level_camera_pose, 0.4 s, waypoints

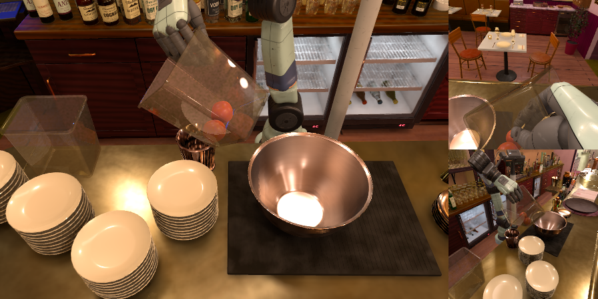R -37 338 546, 51 83 -20, -28 -6 -96, 0, tips 20 44 123, 21 56 126, 5 51 124, -12 45 120, -27 51 109. Camera 675, -1 73 68, 100 2 0
R491585387551583480472494404000t500500500i500500500m500500500r500500500l500500500

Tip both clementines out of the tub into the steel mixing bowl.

R514586375573565479464509407001t490530482i498475487m500491495r501498499
